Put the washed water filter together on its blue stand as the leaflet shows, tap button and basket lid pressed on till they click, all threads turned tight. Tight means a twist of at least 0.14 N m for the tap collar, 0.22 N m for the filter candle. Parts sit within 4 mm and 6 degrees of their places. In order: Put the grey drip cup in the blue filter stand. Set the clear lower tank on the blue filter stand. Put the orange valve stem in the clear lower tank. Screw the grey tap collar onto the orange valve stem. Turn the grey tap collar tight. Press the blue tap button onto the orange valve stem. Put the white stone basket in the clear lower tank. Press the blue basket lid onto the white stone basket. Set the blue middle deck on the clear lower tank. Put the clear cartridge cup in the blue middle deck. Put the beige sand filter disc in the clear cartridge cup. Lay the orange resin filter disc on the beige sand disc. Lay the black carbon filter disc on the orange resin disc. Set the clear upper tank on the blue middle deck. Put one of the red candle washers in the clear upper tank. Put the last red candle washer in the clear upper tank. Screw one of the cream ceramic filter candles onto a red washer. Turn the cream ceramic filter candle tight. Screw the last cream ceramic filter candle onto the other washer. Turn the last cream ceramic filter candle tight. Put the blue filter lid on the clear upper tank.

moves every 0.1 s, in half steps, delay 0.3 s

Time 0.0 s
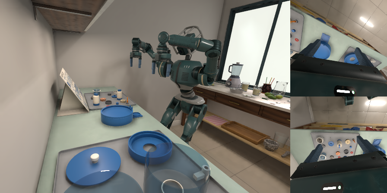C516 R485530574500600499567500426110e510484645 L532531471499600500567500426110e606488467

hold
R500496500 L500496500
R500486500e500486500 L500486500e500486500
R500472500e500470500 L500472500e500470500
R500462500e500460500 L500460500e500460500
R500452500e501458498 L500452500e499458502
R500450500e501456498 L500450500e499458502
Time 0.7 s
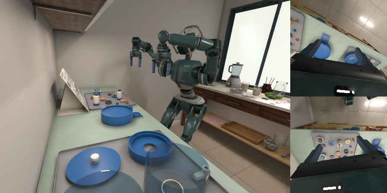C516 R485528574500600499567500426110e510483645 L531528471499600500567500426110e606487467

R500456500e500458500 L500456500e500458500
R500458500e500458500 L500458500e500458500
R500460500e500458500 L500460500e500458500
R500458500e500458500 L500458500e500458500
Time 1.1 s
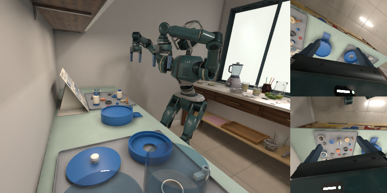C516 R485516574500600499567500426110e510471645 L532517471499600500567500426110e605476467

R500458500e500458500 L500460500e500458500
R500460500e500458500 L500460500e500460500
R500462500e500460500 L500462500e500460500
R500460500e500460500 L500460500e500460500
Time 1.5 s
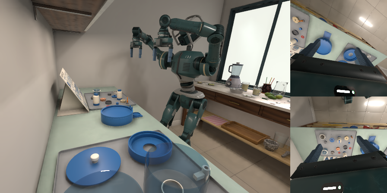C516 R485507574500600499567500426110e510461645 L532507471499600500567500426110e605466467

R500460500e500460500 L500460500e500460500
R500468500e497464501 L500468500e501462498
R500482500e496474503 L500482500e502472496
hold
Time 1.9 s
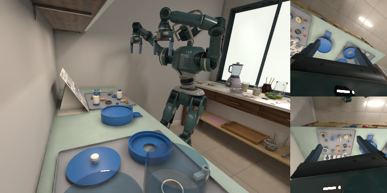C516 R485499574500600499567500425110e510455645 L532499471499600500567500426110e605459467

hold
hold
hold
hold
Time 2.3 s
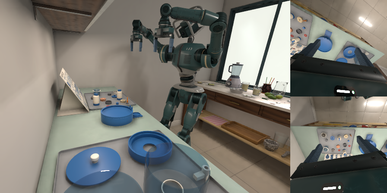C516 R485496574500600499567500425110e510449646 L532496471499600500567500426110e606454467

hold
R497500501498502499500
R493500505497508501500
R487500511495516502500
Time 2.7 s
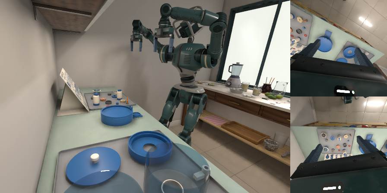C516 R485495574500600499567500426110e510449646 L532496471499600500567500426110e606454467

R482502515490522501500e507514524
R476502519486528501500e509518530
R471504523484534500500e508524534
R466508525482540499500e506530538
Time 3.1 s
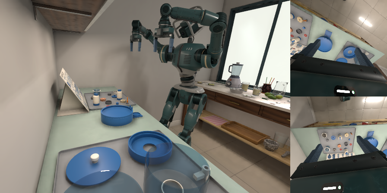C516 R483496576499600496560497420110e510450647 L532496471499600500567501426110e606454467

R464512524480544496500e506538540
R464516524478546495500e505544541
R463520521474550493500e503552540
R464524516474552490500e500558537
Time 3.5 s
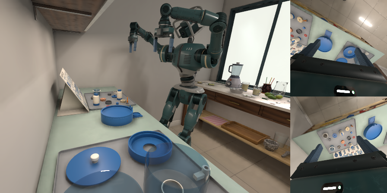C516 R476497581497598483535485408110e512456655 L532496471499600500567501426110e606454467

R463530509472552485500e496564532
R464536499469550481500e491570525
R468540484470548479500e486576517
R473540471471546475500e482576508
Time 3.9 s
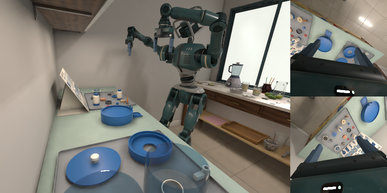C516 R467503585494592462491462408110e512471666 L532496471499600500567501426110e606454467

R477540455470544472500e478574499
R484538438473540471500e469570485
R491536426477532471500e464566473
R502546430487516479500e463556468
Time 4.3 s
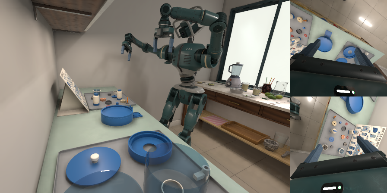C516 R461512579494582443452448429110e508488667 L532496471499600500567501426110e606454467

R513564448504492493500e465546465
R523578467518472505500e467528464
R528578474524462511500e470516463
R529574477525460512500e471512461
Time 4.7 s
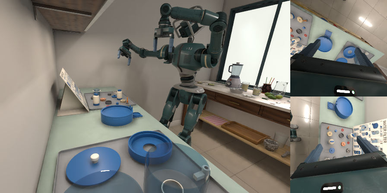C516 R460521566499577436435450442110e502499662 L531496471499600500567500426110e606453467

R528568479525460512500e472510459
R526560482525460512500e474506460
R523552488525462514500e475498459
R518544492523464513500e478496461
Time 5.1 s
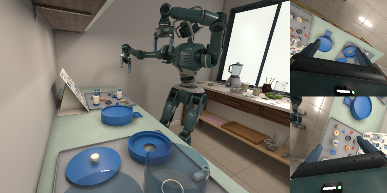C516 R467539559509588454463460416110e493504651 L532496471499600500567500426110e606453467

R515538494523464513500e480494462
R511534497522468514500e483490465
R507528499520472513500e485486469
R505522503519474511500e487488470
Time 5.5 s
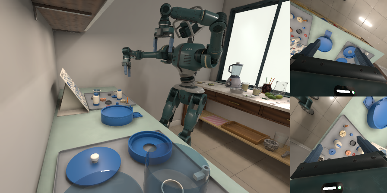C516 R471550557510596474493475403110e488504642 L532496471499600500567500426110e606453467

R502516505518476510500e489488474
R497512505515480510500e491484479
R497508505513484509500e494488483
R498506504511488506500e494492485
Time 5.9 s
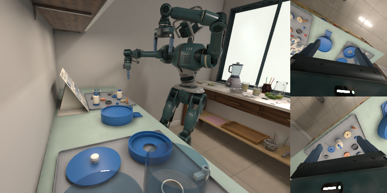C516 R472555557506599489512488401110e486502637 L532496471499600500567500426110e606454467

R499504502507492504500
R499502502
hold
hold
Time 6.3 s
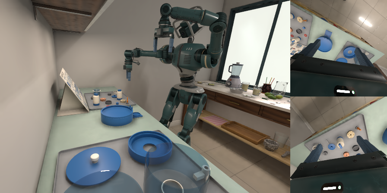C516 R472557558500600498524498403110e484499633 L532496471499600500567500426110e606454467

hold
B503501499
B513503497
B527507494
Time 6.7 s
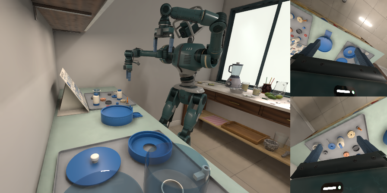C516 R472557558500600499525499403110e484499633 L532496471499600500567500426110e606454467

B541510490
B550512488
B555513487
B557514486
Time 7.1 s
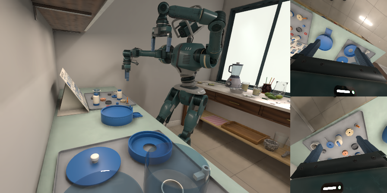C516 R467556554500600499524499403110e481499629 L526496465499600500566500425110e601454462

B553513487
B546511489
B536509491
B524506494
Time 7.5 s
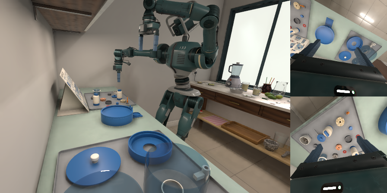C516 R452557538500600499519499402110e470499614 L506496448499600500563500422110e583454442

B510502497
hold
hold
hold
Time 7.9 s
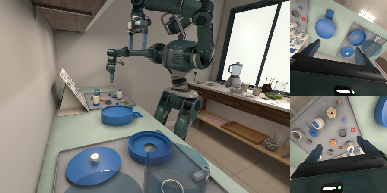C516 R442557530500600499517499401110e461499604 L494496437499600500561501421110e569454429

hold
hold
hold
R491518491500506500460 L508512486500490500460
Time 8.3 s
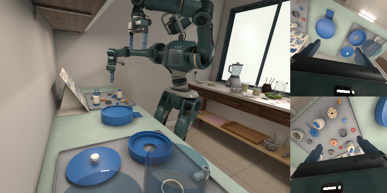C516 R443557530500600499517499401110e461499604 L495496438499600500561500421110e569454429

R481538480500512500460 L517526468500478500460
R474560472500516500460 L524540452500466500460
R471576470500518500500 L530548441500456500460
R479592479500512500500 L534554434500452500460
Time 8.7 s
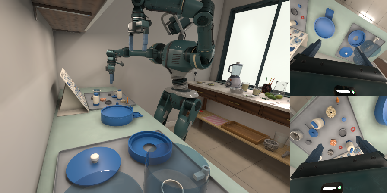C516 R441559529500600499514499401102e460499603 L496498436499600500565500424101e569454428

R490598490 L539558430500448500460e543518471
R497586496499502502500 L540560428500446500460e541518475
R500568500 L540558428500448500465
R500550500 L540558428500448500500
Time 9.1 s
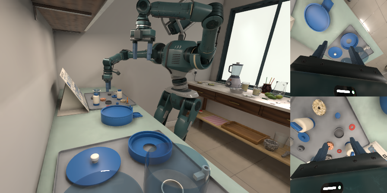C516 R436578524500600500504500400066e458506595 L503509423499600500587501450065e577458421

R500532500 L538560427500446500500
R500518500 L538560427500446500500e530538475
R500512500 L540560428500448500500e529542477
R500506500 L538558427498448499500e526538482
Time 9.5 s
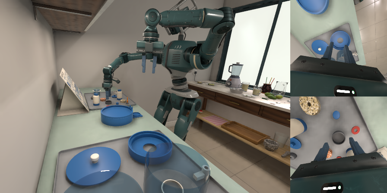C516 R436592523500600499503499400066e458512591 L513524405499600500600501495025e587465414

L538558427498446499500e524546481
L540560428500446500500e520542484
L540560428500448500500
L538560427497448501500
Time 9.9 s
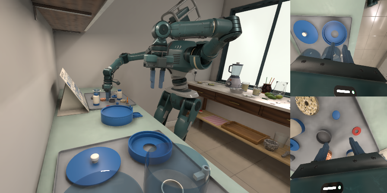C516 R436594523500600499503499400066e458513591 L520536390500600500595500531025e592472411

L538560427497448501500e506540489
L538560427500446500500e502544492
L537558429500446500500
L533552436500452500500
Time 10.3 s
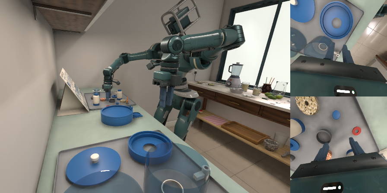C516 R436594524500600499503499400066e458513591 L529549374500600500575501567025e595480408

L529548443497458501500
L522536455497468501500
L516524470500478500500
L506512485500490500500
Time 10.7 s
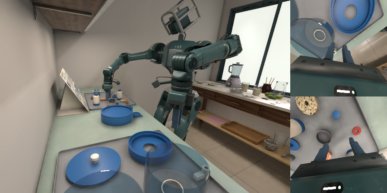C516 R436594524500600499503499400066e458513591 L538563358500600500540500592025e593491406

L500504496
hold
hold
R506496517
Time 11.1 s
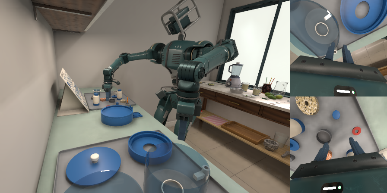C516 R436594524500600499503499400066e458513591 L540567353500600500530500595025e591494406

R515492536
R518488546
R520490547
R514500537
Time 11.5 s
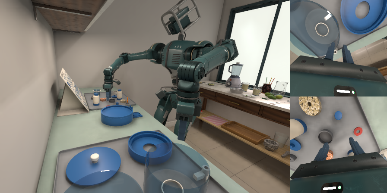C516 R437593527499600499503499400066e459512595 L540567353500600500530500595025e591494406

R508510523
R504512509
R501510503
hold
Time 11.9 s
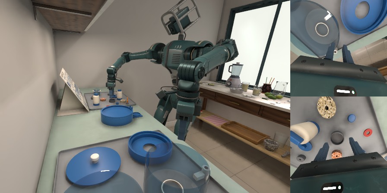C516 R440592535499600499503499400066e461511603 L540567353500600500530500595025e591494406

hold
hold
hold
hold
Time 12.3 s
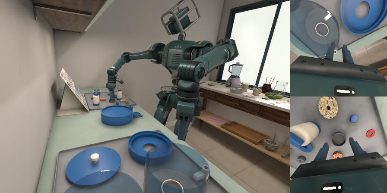C516 R440594536499600499503499400066e462511603 L540567353500600500530500595025e591494406

R498512499
R498524499503500499500
R500528500
R500524500500500500500
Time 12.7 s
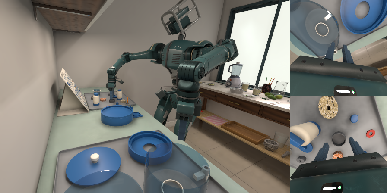C516 R440594536499600499503499400066e462511603 L540567353500600500530500595025e591494406

R502518501
R500512500
R498506499
hold
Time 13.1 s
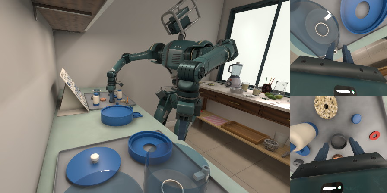C516 R440600536500600500503500400066e461513601 L540567353500600500530500595025e591494406

R500500500
R500500500500500500460
R500500500500500500460
R500500500500500500460
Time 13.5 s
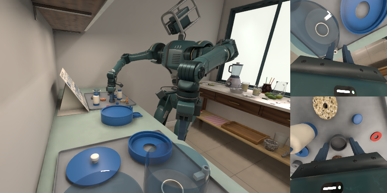C516 R440601535500600500503500400066e461514600 L540567353500600500530500595025e591494406

R500500500500500500460
R500500500500500500490
R500500500500500500490
R500500500500500500490
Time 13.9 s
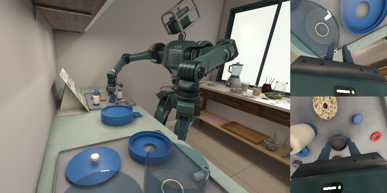C516 R440601535500600500503500400051e461514600 L540567353500600500530500595025e591494406

hold
hold
hold
hold
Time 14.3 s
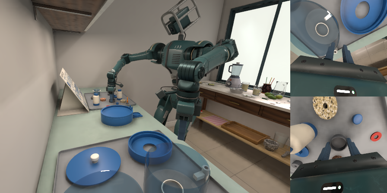C516 R440601535500600500503500400051e461514600 L540567353500600500530500595025e591494406

R501480498
R506460494
R524456472500498500500e493482492
R546464450500494500500e488488473
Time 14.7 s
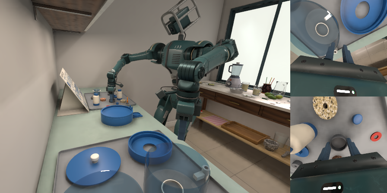C516 R440601535500600500503500400051e461514600 L540567353500600500530500595025e591494406

R559470434500494500500
R565474428500494500500
R566474422500494500500
R566476422500494500500
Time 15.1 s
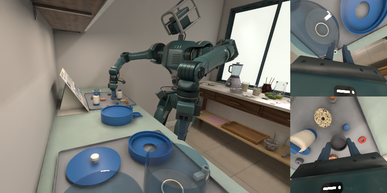C516 R449591526500600500506500400051e459511596 L540567353500600500530500595025e591494406

R567478425498494499500
R567476425498494499500
R567476425500494500500
R568476423500494500500e503496412
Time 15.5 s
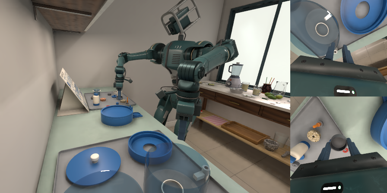C516 R462586511499600500510500401051e457512585 L540567353500600500530500595025e591494406

R566480422500494500500
R568484423498494499500
R568490423498494499500
R566500427500494500500
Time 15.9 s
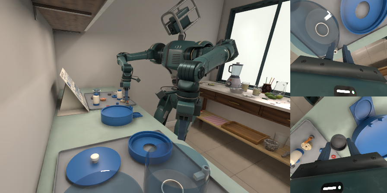C516 R479580491500600500516500401051e457512562 L540567353500600500530500595025e591494406

R555522437500494500500
R541546454500496500500
R522558478
R507556492
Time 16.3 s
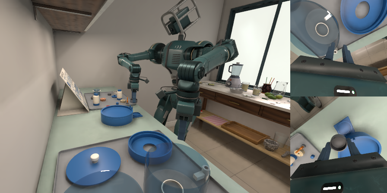C516 R492580477500600500520500402051e461514547 L540567353500600500530500595025e591494406

R500544500
R500530500
R500518500
R498512499
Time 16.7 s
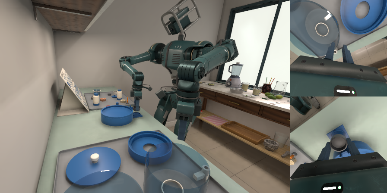C516 R496592472500600500521500402051e467520540 L540567353500600500530500595025e591494406

hold
hold
hold
hold
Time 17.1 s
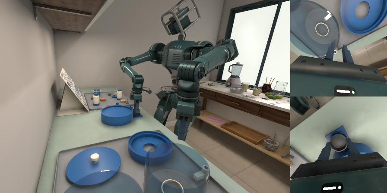C516 R496596472500600500521500402051e468522539 L540567353500600500530500595025e591494406

R499500502
hold
hold
hold
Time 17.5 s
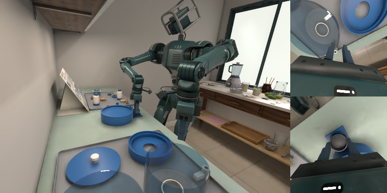C516 R496596472500600500521500402051e468522539 L540567353500600500530500595025e591494406

R500502500
R500506500
R500508500
R500508500501498498500
